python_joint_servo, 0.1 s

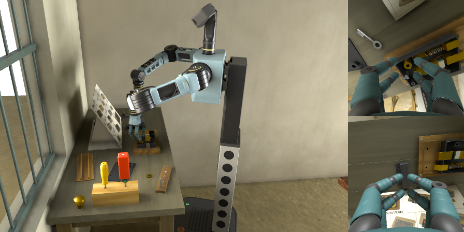R joints 90 29 -109 92 90 -72 -43, 478 -99 147, -2 0 -100, -28 96 0, 7, tips 19 -13 128, 19 10 127, -19 10 127, -19 -10 127. L joints 73 42 -99 105 -104 75 -32, 404 144 87, -8 0 -100, -13 -99 1, 30, tips 19 24 131, 19 -23 131, -19 -23 131, -19 23 131. Torso joints 805. Base. Camera -80 1470 830, 19 -90 -40, -98 -22 2
right.servo_j([1.577, 0.500, -1.900, 1.607, 1.575, -1.253, -0.750])
right.gripper.move(0.007)
right.move_thumb(0.019, -0.013, 0.128)
right.move_index(0.019, 0.010, 0.127)
right.move_middle(-0.019, 0.010, 0.127)
right.move_ring(-0.019, -0.010, 0.127)
left.servo_j([1.270, 0.734, -1.736, 1.835, -1.816, 1.316, -0.557])
left.gripper.move(0.030)
left.move_thumb(0.019, 0.024, 0.131)
left.move_index(0.019, -0.023, 0.131)
left.move_middle(-0.019, -0.023, 0.131)
left.move_ring(-0.019, 0.023, 0.131)
torso.move(0.805)
base.move(0.000, 0.000, 0.000)

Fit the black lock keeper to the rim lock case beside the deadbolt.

right.servo_j([1.471, 0.408, -1.914, 1.411, 1.531, -1.178, -0.878])
right.gripper.move(0.027)
right.move_thumb(0.019, -0.022, 0.131)
right.move_index(0.019, 0.022, 0.131)
right.move_middle(-0.019, 0.022, 0.131)
right.move_ring(-0.019, -0.022, 0.131)
left.servo_j([1.281, 0.879, -1.784, 1.868, -1.851, 1.268, -0.980])
left.gripper.move(0.031)
